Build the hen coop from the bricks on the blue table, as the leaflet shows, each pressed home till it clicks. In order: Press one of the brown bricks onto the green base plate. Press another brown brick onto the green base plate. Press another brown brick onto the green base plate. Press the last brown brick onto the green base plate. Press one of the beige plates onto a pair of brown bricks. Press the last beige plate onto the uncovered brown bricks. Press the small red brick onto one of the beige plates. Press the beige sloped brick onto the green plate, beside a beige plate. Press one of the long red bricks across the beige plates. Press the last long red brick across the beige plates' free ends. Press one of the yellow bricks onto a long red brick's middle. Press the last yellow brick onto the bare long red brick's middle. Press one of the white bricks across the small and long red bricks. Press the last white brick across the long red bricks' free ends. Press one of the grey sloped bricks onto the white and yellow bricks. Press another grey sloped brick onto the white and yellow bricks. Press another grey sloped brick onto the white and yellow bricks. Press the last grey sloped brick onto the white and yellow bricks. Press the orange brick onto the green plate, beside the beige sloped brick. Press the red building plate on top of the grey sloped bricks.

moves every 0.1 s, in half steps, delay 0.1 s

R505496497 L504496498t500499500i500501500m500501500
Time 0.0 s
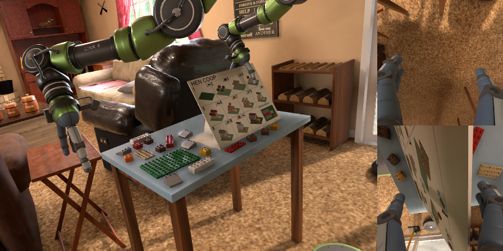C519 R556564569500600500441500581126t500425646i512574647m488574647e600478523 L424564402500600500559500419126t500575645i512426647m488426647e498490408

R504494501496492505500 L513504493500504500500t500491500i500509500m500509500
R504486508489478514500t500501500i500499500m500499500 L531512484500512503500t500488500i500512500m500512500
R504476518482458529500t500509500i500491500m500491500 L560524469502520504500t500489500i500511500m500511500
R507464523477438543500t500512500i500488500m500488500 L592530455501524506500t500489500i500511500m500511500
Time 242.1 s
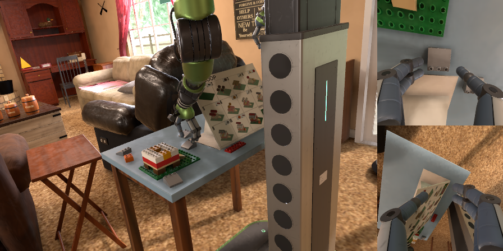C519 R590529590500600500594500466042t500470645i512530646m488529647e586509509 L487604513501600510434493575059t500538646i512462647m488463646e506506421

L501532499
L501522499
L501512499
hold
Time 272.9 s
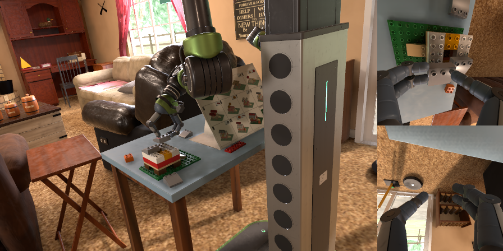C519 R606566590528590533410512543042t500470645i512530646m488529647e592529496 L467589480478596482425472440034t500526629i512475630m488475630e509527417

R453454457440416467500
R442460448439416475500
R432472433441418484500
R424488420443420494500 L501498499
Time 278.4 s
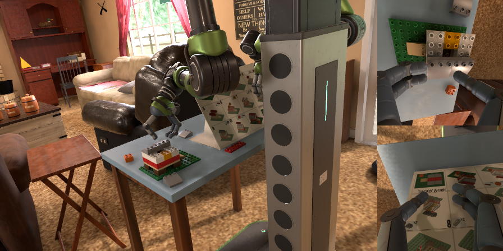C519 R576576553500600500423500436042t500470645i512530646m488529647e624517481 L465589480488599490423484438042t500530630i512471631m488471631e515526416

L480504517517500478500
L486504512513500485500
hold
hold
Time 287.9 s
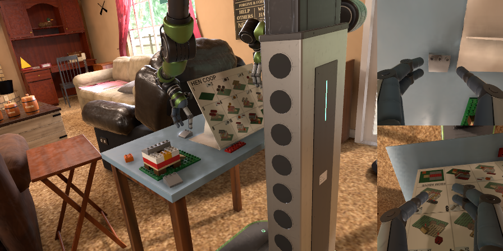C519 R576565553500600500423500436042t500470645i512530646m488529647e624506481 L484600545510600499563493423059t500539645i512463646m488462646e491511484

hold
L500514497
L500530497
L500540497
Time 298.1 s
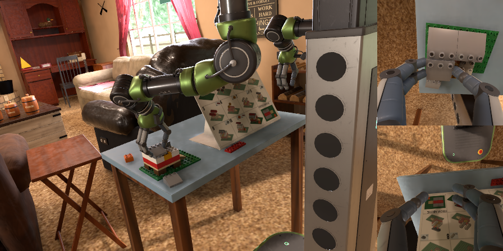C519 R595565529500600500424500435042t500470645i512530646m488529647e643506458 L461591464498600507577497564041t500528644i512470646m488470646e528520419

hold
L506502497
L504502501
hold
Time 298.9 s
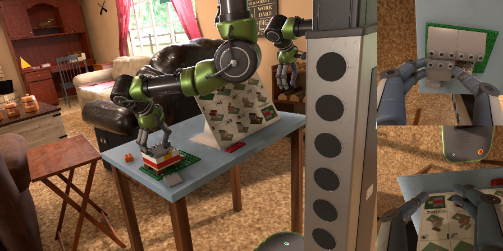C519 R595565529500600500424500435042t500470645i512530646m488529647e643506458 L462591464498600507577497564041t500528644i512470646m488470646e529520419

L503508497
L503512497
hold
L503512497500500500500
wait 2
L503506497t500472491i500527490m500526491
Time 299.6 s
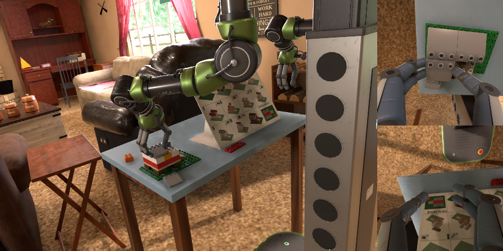C519 R596565529500600500424500435042t500470645i512530646m488529647e643506458 L462591464497600508577497563041t500529644i512471646m488471646e529520419

L501500499t500481495i500519494m500518495
Lt500493499i500507499m500506499
L501500499t500501500i500499500m500499500
Lt500501500i500498500m500498500
Lt500502500i500497500m500497500
Lt500503500i500496500m500496500
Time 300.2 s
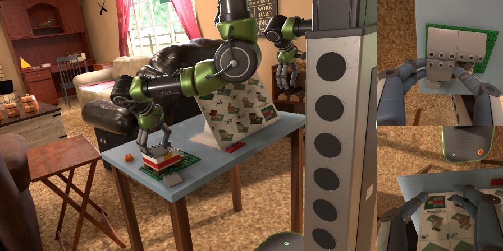C519 R595565529500600500424500435042t500470645i512530646m488529647e643506458 L462591464498600508577497563047t500532645i512468646m488468646e529520419

Li500497500m500497500
Lt500502500
Lt500502500
Lt500502500i500499500
L501496499
L501478499
L501460499
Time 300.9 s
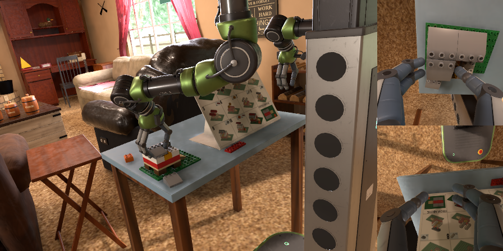C519 R595565529500600500424500435042t500470645i512530646m488529647e643506458 L462591464497600508577497563053t500535645i512465646m488465646e529520419

L505460494496500499500t500501500
L508474488491500498500t500501501m500499501
L512492484488500495500
L512500484488500495500
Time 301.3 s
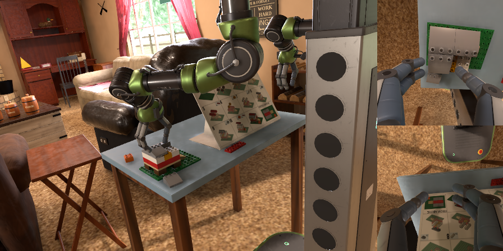C519 R595565529500600500424500435042t500470645i512530646m488529647e643506458 L463585463498600505577498564055t500536645i512465646m488465647e530520419

hold
hold
L503500497497500500500
Lt500495500i500504501m500505500
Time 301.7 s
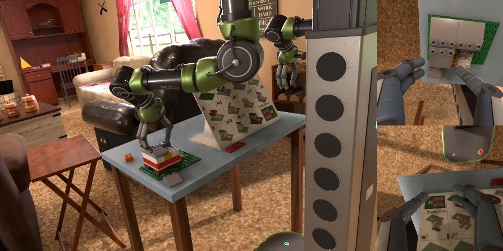C519 R595565529500600500424500435042t500470645i512530646m488529647e643506458 L464586461500600500577500564055t500537646i512465646m488464647e530520419

hold
Lt500495500i500505500m500505500
Lt500494500i500506500m500506500
Lt500494500i500506500m500506500
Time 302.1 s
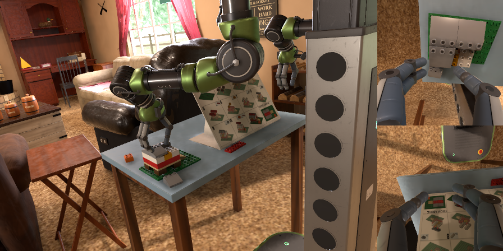C519 R595565529500600500424500435042t500470645i512530646m488529647e643506458 L464586461500600500577500564045t500532646i512469647m488469647e530520419

Lt500494500i500506500m500506500
Lt500494500i500506500m500506500
Lt500494500i500506500m500506500
Lt500494500i500506500m500506500
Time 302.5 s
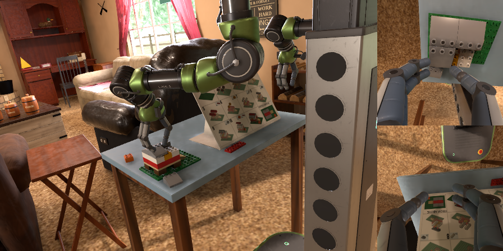C519 R595565529500600500424500435042t500470645i512530646m488529647e643506458 L464586461500600500577500564031t500524646i512476647m488476647e530520419

Lt500494500i500506500m500506500
Lt500494500i500506500m500506500
Lt500494500i500506500m500506500
Lt500494500i500506500m500506500
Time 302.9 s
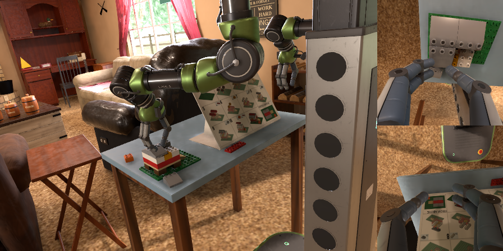C519 R595565529500600500424500435042t500470645i512530646m488529647e643506458 L464586461500600500577500564016t500517646i512483647m488483647e530520419

Lt500494500i500506500m500506500
Lt500494500i500506500m500506500
Lt500494500i500506500m500506500
L500500500t500495499i500506499m500506499
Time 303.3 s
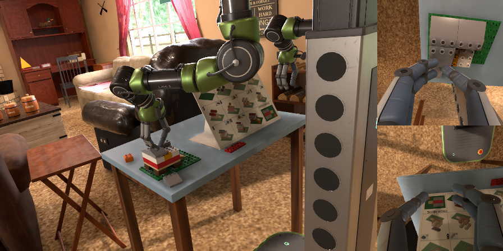C519 R595565529500600500424500435042t500470645i512530646m488529647e643506458 L464586461500600500577500564002t500509646i512490647m488490647e530520419

L500510500t500495498i500505498m500505498
L500522500t500486493i500512495m500512495
L503530500t500477485i500519490m500519490
L504530498t500472481i500523487m500523487
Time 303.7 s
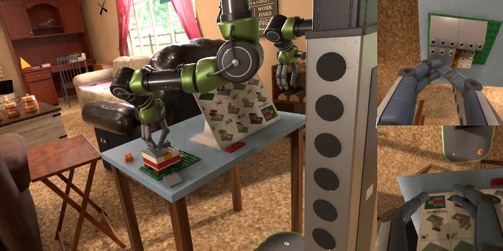C519 R595565529500600500424500435042t500470645i512530646m488529647e643506458 L464588461500600500577500564000t500503644i512497645m488496645e530520419

L507532495
L510536495t500477484i500518490m500519488
L507530498t500481486i500512494m500518489
Lt500483488i500509496m500517490
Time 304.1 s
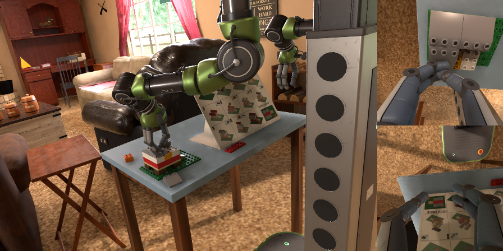C519 R596565529500600500424500435042t500470645i512530646m488529647e643506458 L465591460499600500577500564000t500494639i512507638m488501643e530520419

L501520499
Lt500485490i500508498m500514492
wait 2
L501524499
L503528497
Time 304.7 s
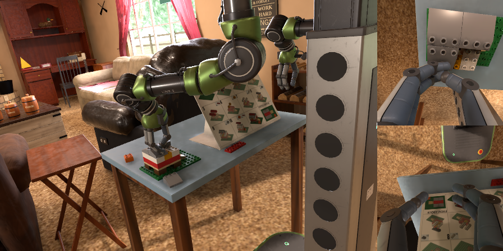C519 R596565529500600500424500435042t500470645i512530646m488529647e643506458 L465591460499600501577500564000t500493637i512508637m488503642e531520419

hold
hold
hold
L501500499
L501480499
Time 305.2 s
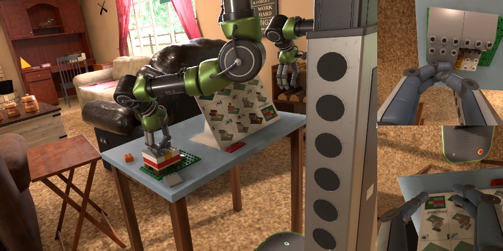C519 R596565529500600500424500435042t500470645i512530646m488529647e643506458 L465592460499600501577500564000t500493637i512509636m488503642e531520418

L500470497i500506499
L499468499499502499500i500508496
L501472499500504503500t500484489i500509495
L504476498503510508500
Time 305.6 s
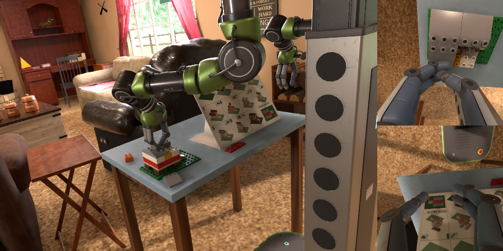C519 R595565530500600500424500435042t500470645i512530646m488529647e643506458 L465588460500600500577500563000t500493638i512508639m488503642e531520418

L506482497509520519500t500485489
L505490494514532526500t500488492i500507497m500512494
L507496493511536526500i500506497
L504498493508532521500t500490494i500505498m500510495
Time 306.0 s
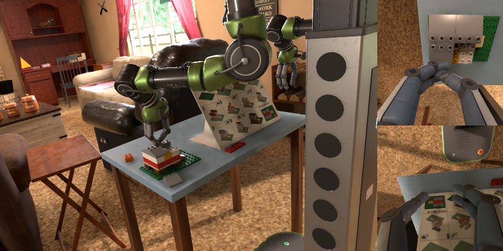C519 R595565529500600500424500435042t500470645i512530646m488529647e643506458 L465585459489599506585506553000t500493639i512507640m488503642e538519416

L504500496505520513500t500494497i500502500m500507497
Lt500495497m500506497
Lt500497499i500500501m500504499
Lt500499500i500498502m500502500
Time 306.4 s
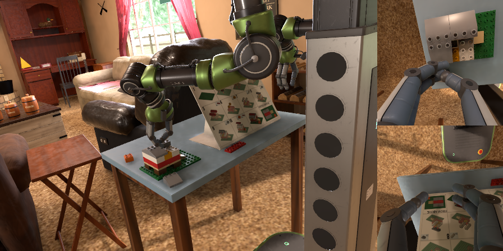C519 R595565529500600500424500435042t500470645i512530646m488529647e643506458 L466585458483598511590511543000t500494640i512506641m488503643e540519415

L500500500t500502501i500496502m500500501
Lt500507504i500492504m500495503
Lt500513506i500487506m500489505
Lt500524509i500477509m500471509
Lt500556510i500450511m500444508
Lt500569507i500427506m500436504
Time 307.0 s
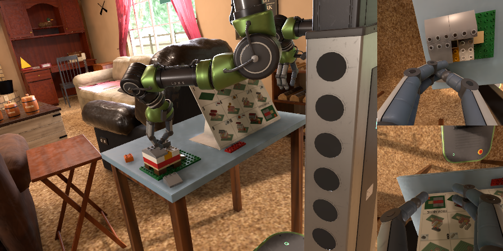C519 R595565529500600500424500435042t500470645i512530646m488529647e643506458 L466585459483598511590511543000t500500643i512503644m488492648e540519415

Lt500559499i500441501m500454498
Lt500531494i500466494m500474495
Lt500516495i500482495m500484495
Li500490496
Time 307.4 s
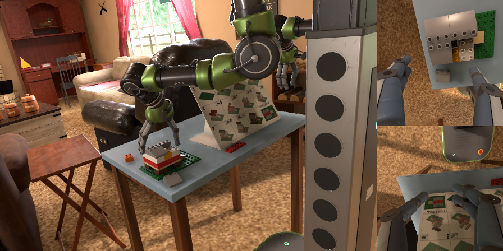C519 R595565529500600500424500435042t500470645i512530646m488529647e643506458 L466585459483598511590511543119t500570648i512434649m488434650e540519415

hold
L500506497503510506500i500498499
L500514492508524512500t500499500i500501500m500501500
L501524484511546521500t500490500i500510500m500510500
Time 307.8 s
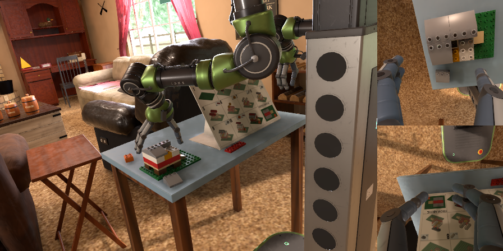C519 R595565529500600500424500435042t500470645i512530646m488529647e643506458 L466585458482598512591512540126t500575646i512426647m488426647e541518415

L502532477514568526500t500489500i500512500m500511500
L506530473507590528500t500490499i500511499m500510499
L510522471500602527500t500490499i500511499m500510499
L512510473487608523500t500489500i500511500m500510500
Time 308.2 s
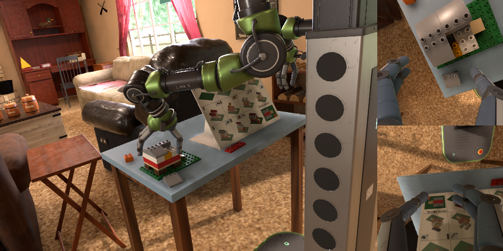C519 R596565529500600500424500435042t500470645i512530646m488529647e643506458 L466590455475593527597525501106t500562646i512440647m488439647e544518415

L515502475478608521500t500488500i500512500m500511500
L515494478471608520500t500488500i500513497m500512500
L513488480465608520500t500489496i500512493m500511496
L515482481461606519500t500488491i500513487m500512491
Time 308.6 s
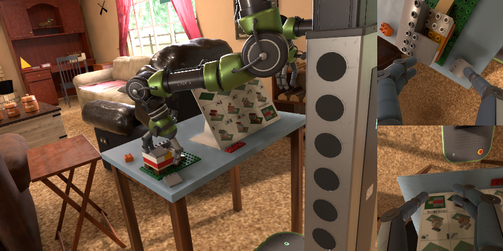C519 R595565529500600500424500435042t500470645i512530646m488529647e643506458 L468591451483594530573533440076t500548645i512456645m488453647e544518412

L516478482458604519500t500487485i500511487m500513485
L515476484457602517500t500490488i500504494m500510488
L515476487455602519500t500496493i500503496m500503493
L512480490455602519500t500501500i500500499m500499500
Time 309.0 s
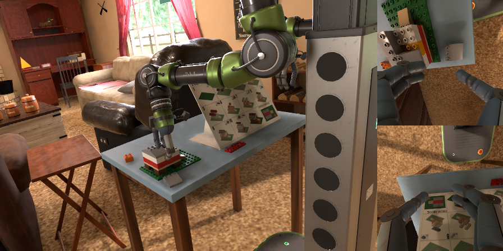C519 R596565529500600500424500435042t500470645i512530646m488529647e643506458 L471587447487598515519518403048t500533631i512468632m488469632e544516405

L514486491457604520500t500496499i500505497m500502500
L510498495458604519500t500499500i500499500m500500499
L507514498460604517500t500494497i500503499m500504498
L502540504462598511500t500500499i500499500m500500499
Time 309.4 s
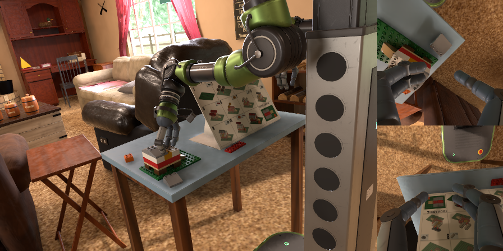C519 R596565529500600500424500435042t500470645i512530646m488529647e643506458 L473585446480598500457491410045t500531630i512470631m488469631e543514394

L498568511462590506500
L496582513469566498500
L496580510476538494500
L497556506484516494500t500501500
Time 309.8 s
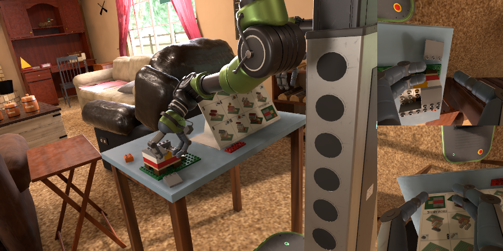C519 R596565529500600500424500435042t500470645i512530646m488529647e643506458 L472596447475596490421473445044t500531629i512470630m488469631e539515394

hold
hold
hold
L501504499
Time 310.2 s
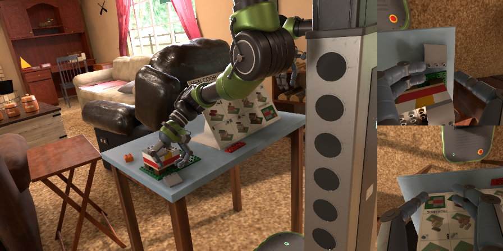C519 R595565530500600500424500435042t500470645i512530646m488529647e643506458 L472602448477596485418472450045t500532629i512470630m488469631e537516396

L500510500503498500500
L499520501
L499528501
L500536500
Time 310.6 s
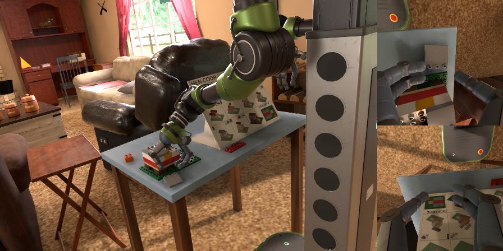C519 R596565529500600500424500435042t500470645i512530646m488529647e643506458 L472604448477596486418473449045t500532629i512470630m488469631e537516397

L500536500
L500528500
L500520500
hold
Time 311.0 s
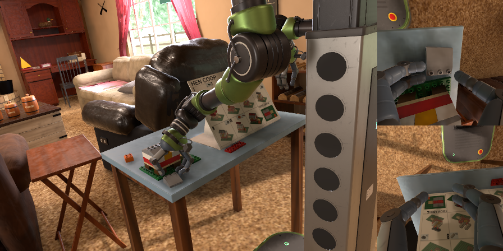C519 R595565529500600500424500435042t500470645i512530646m488529647e643506458 L472609448477596486418473449045t500532629i512470630m488469631e536517399

hold
hold
Lt500496500i500504500m500504500
Lt500488500i500512500m500512500
Lt500488500m500512500
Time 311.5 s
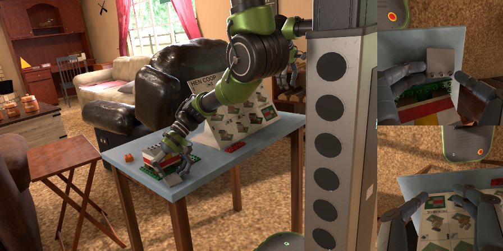C519 R596565529500600500424500435042t500470645i512530646m488529647e643506458 L472610448477596486418473449041t500530629i512471630m488471631e535517400

Lt500498499i500502499m500502499
L501502499t500495496i500503498m500503498
Lt500491494i500505497m500505497
hold
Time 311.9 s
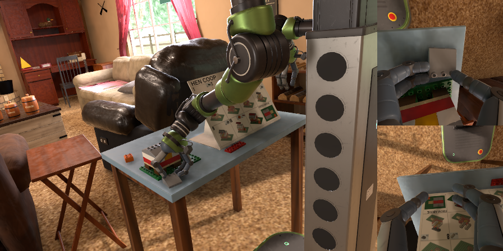C519 R596565529500600500424500435042t500470645i512530646m488529647e643506458 L472610448477596486418473449034t500526629i512475630m488475631e535517400

Lt500490496i500506498m500506498
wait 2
L500498500
L500492500
L500474500
L501454501
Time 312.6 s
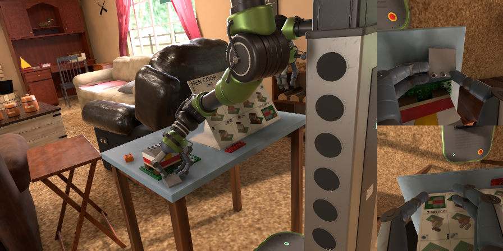C519 R595565529500600500424500435042t500470645i512530646m488529647e643506458 L472610448477596486418473449034t500526629i512475630m488475631e536517399

L500432506
L499416516500498500500
L500404538500494500500
L500402562500490500500
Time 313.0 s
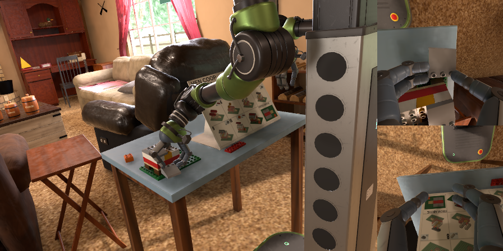C519 R596565529500600500424500435042t500470645i512530646m488529647e643506458 L472598449477596486419473449034t500526629i512475631m488475631e537516396

L500412592500486500500
L500434609500484500500
L500468609500484500500
L500502592501484499500
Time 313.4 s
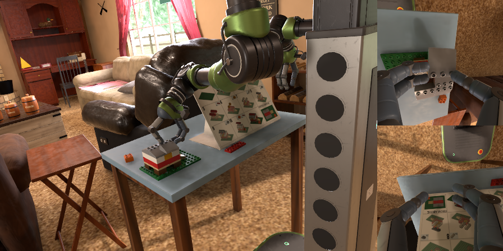C519 R596565529500600500424500435042t500470645i512530646m488529647e643506458 L472584465477596485423473442034t500526629i512475631m488475631e529519407

L501530558
L500542527
L500534506
hold
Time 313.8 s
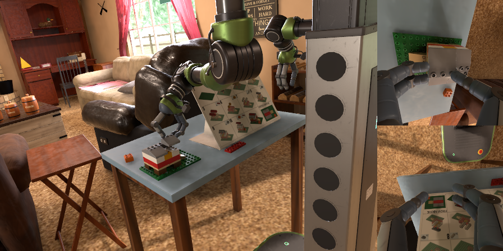C519 R595565530500600500424500435042t500470645i512530646m488529647e643506458 L472588474479596484426473438034t500526629i512475631m488475631e526520416

hold
hold
hold
L492506500497496503500
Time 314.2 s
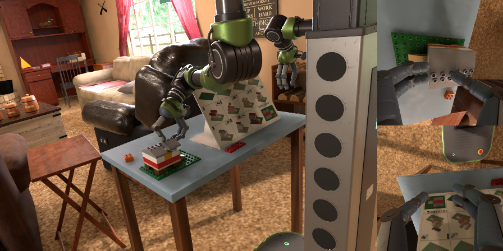C519 R595565529500600500424500435042t500470645i512530646m488529647e643506458 L472590474479596484426474438034t500526629i512475631m488475631e526520416

L483510501496494504500
L483512501496494504500
L490510499
L496510499
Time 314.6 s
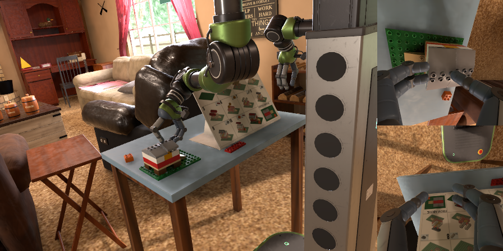C519 R595565530500600500424500435042t500470645i512530646m488529647e643506458 L470591475478596481429471436034t500526629i512475630m488475631e525520418

L499508499
L500508497
L501506496
L503506497
L503506500
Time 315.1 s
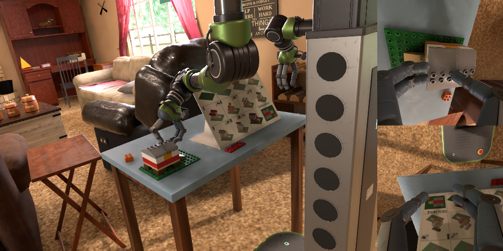C519 R596565530500600500424500435042t500470645i512530646m488529647e643506458 L470592475477596482429471436034t500526629i512475630m488475630e524520419

hold
L500506500
hold
L497506497
hold
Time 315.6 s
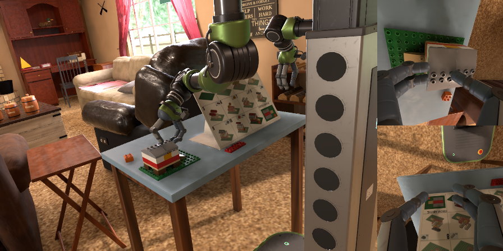C519 R596565529500600500424500435042t500470645i512530646m488529647e643506458 L470592475477596482429471436034t500526629i512476630m488475630e524520419

L498506496
L501508496
L501510496
L503512497
L504514496
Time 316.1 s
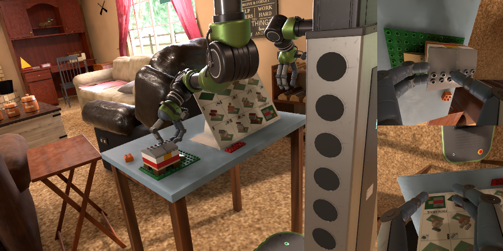C519 R596565529500600500424500435042t500470645i512530646m488529647e643506458 L470592475477596482429471436034t500526629i512476629m488475630e524520419

L503514494
L503514494
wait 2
L501506496
L501498499
L501496499500500500500
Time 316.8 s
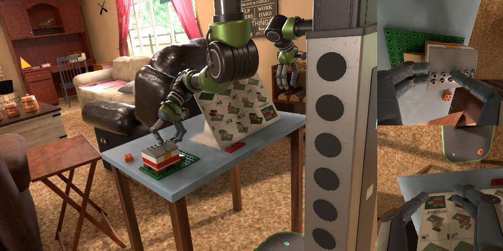C519 R596565530500600500424500435042t500470645i512530646m488529647e643506458 L470592475477596482429471436034t500527629i512476629m488476630e524520419

L501494499
L501494499
hold
L500496500
